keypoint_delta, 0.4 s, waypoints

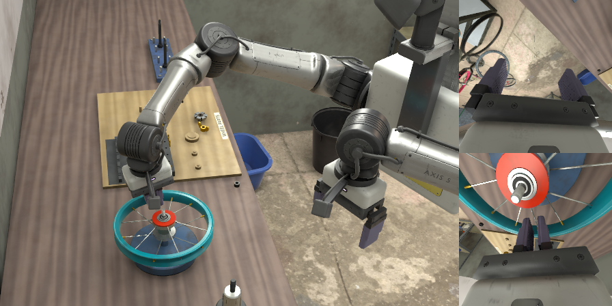R -130 875 1000, 11 99 13, -90 15 -41, 11. L 230 690 747, 0 100 0, -64 0 77, 94. Base. Camera 1830, 3 60 80, 100 -5 0

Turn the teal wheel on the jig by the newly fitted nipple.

R502519504485502500505498508 L500500501500500499500501499 B500500500
